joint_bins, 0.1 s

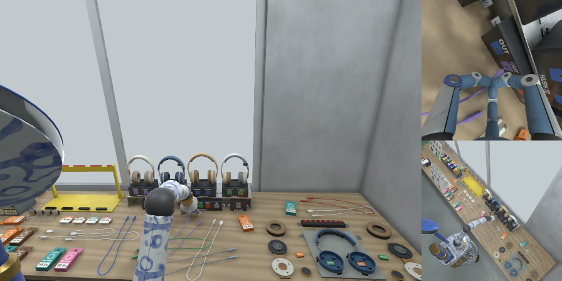R joints 12 28 10 96 -10 21 66, 682 -40 33, 58 -2 -82, 38 -88 29, 2, tips 0 -9 133, 7 4 130, -7 6 134. Torso joints 326. Base. Camera -312 -239 784, 94 8 -33, 7 -100 -4

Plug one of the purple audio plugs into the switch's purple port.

128 128 128 127 128 129 128 0 128 128 128 128 128 128 128 128 128 128 128 128 128
